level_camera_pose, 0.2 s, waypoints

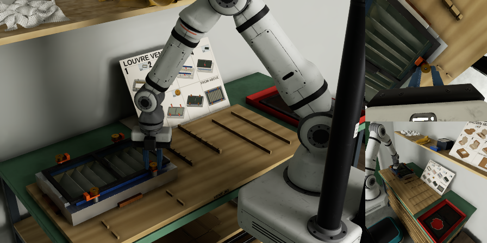R -97 786 1180, 0 100 1, 100 0 -9, 26. Camera 886, -1 48 88, 100 1 0
R476696545500600501600500491026

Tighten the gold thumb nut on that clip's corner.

R476696545500600500599500490040
